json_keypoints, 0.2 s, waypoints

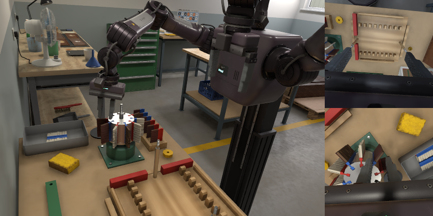R 608 -69 204, 8 0 -100, 86 -50 7, 27. L 375 239 424, 0 0 -100, 0 100 0, 110. Base. Camera 812 688 609, -45 -79 -43, -89 46 9
{"right": {"points": [598.2, -69.1, 323.6, 588.1, -57.7, 202.2, 628.6, -81.3, 205.8]}, "left": {"points": [375.3, 239.0, 543.5, 374.9, 304.0, 423.5, 374.9, 174.0, 423.5]}, "base": [0.0, 0.0, 0.000]}

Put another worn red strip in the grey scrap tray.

{"right": {"points": [585.9, -38.6, 304.6, 567.0, -25.1, 184.6, 605.4, -52.1, 184.7]}, "left": {"points": [374.3, 240.4, 543.5, 374.2, 305.4, 423.4, 374.2, 175.4, 423.5]}, "base": [-0.3, -0.4, 0.000]}
